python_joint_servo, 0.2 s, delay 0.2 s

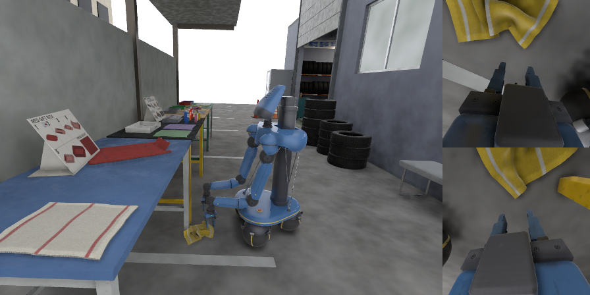R joints -11 11 79 0 -89 -76, 495 -138 130, 1 0 -100, 100 -6 1, 45. L joints -13 8 83 0 -90 -61, 472 123 130, 0 0 -100, -96 -28 0, 45. Torso joints 80. Base. Camera 573 1786 1232, -10 -96 -26, -100 9 3
right.servo_j([-0.184, 0.187, 1.371, 0.001, -1.552, -1.331])
right.gripper.move(0.045)
left.servo_j([-0.231, 0.133, 1.444, 0.000, -1.574, -1.061])
left.gripper.move(0.045)
torso.move(0.080)
base.move(0.000, 0.000, 0.000)

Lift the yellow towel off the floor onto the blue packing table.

right.servo_j([-0.217, 0.237, 1.201, 0.001, -1.433, -1.573])
left.servo_j([-0.283, 0.180, 1.274, -0.001, -1.455, -1.241])
